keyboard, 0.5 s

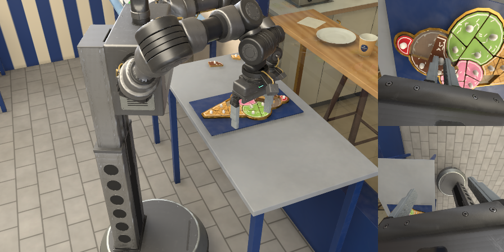R 156 660 907, 0 100 0, -81 0 -58, 110. L 337 1028 1589, 0 100 0, -95 0 -31, 13. Base. Camera 1945, -2 61 80, 100 3 0

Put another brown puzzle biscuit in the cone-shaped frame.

L> f5 s1 e1 x1
